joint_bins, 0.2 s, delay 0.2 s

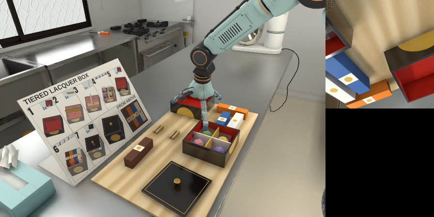R joints 19 23 99 -8 41 53, 473 -202 83, 8 -18 -98, 41 -89 19, 142, tips 0 -109 127, 95 55 129, -96 56 129. Torso joints 193. Base. Camera 317 577 553, 32 -80 -50, -94 -35 -4

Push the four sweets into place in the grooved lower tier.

128 131 129 127 125 129 255 128 128 128 128 128 128 128 128 128 128 128 128 128
